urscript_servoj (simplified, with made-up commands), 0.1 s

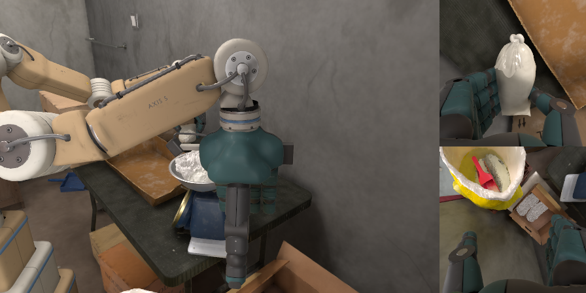R joints 73 28 43 18 -113 -79, 713 -358 1052, 5 -8 -100, 23 97 -7, 156, tips 0 -96 181, 43 93 184, 14 93 184, -14 93 184, -43 93 184. L joints 38 44 69 34 -102 -6, 606 527 887, 11 10 -99, -99 2 -11, 49, tips 0 39 179, 43 -36 183, 14 -36 183, -14 -36 183, -43 -36 183. Torso joints 500. Camera 642 -774 1392, 7 91 -41, 100 -7 1
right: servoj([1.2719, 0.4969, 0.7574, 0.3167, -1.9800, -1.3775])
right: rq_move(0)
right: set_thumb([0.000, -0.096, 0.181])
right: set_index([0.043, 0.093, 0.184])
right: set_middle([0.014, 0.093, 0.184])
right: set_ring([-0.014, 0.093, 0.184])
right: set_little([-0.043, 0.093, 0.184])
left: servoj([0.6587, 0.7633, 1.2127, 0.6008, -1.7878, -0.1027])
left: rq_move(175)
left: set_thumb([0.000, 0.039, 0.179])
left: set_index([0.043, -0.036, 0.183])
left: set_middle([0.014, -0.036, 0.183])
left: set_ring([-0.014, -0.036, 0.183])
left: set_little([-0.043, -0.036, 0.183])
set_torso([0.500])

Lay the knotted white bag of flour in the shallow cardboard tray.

right: servoj([1.2741, 0.4985, 0.7599, 0.3176, -1.9848, -1.3775])
left: servoj([0.6603, 0.7677, 1.2179, 0.6054, -1.7948, -0.1005])
left: rq_move(199)
left: set_thumb([0.000, 0.026, 0.176])
left: set_index([0.043, -0.031, 0.182])
left: set_middle([0.014, -0.031, 0.182])
left: set_ring([-0.014, -0.031, 0.182])
left: set_little([-0.043, -0.031, 0.182])
